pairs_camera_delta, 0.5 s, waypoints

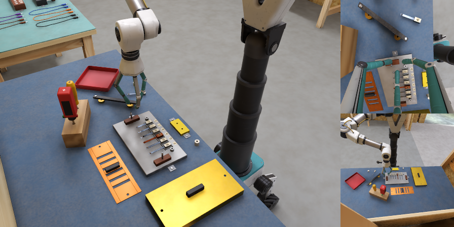R -136 -42 1121, -2 74 68, 99 10 -9, 34, tips 0 -24 199, 20 11 199, -20 11 199. Base. Camera 808, 0 -75 -67

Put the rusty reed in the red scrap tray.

position x=+79 y=+59 z=-57 rotation rx=-0.1 ry=-48.0 rz=-44.6 grip=+1 thumb thumb_x=+0 thumb_y=-1 thumb_z=+0 index index_x=+0 index_y=+0 index_z=+0 middle middle_x=+0 middle_y=+0 middle_z=+0 | base forward=+0 left=+0 turn_left=+0.0
